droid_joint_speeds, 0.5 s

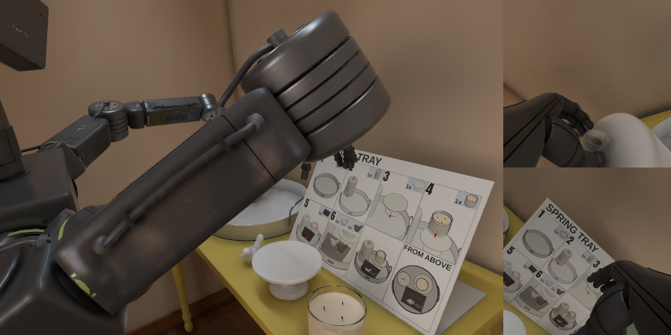R joints 125 21 -110 93 -94 69 -107, 568 -29 286, 0 0 -100, 100 0 0, 81, tips 13 -10 103, 18 89 104, 3 90 105, -11 90 102, -24 88 86. L joints 113 57 -120 65 65 -43 52, 678 522 233, 27 15 -95, -83 -46 -31, 31, tips 13 -18 105, 18 -60 105, 4 -61 105, -11 -61 102, -23 -63 92. Torso joints 646. Base. Camera 139 -510 517, 46 83 -32, 86 -51 -10

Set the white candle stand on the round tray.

[0.00, 0.00, 0.00, 0.00, 0.00, 0.00, 0.00, 0.00, 0.000, 0.000, 0.000, 0.000, 0.000, 0.000, 0.000, 0.000, 0.000, 0.000, 0.000, 0.000, 0.000, 0.000, 0.000, 0.11, 0.00, 0.01, 0.01, 0.06, -0.10, -0.09, 0.62, 0.000, 0.000, 0.000, 0.000, 0.000, 0.000, 0.000, 0.000, 0.000, 0.000, 0.000, 0.000, 0.000, 0.000, 0.000, 0.000, 0.000, 0.000, 0.000]
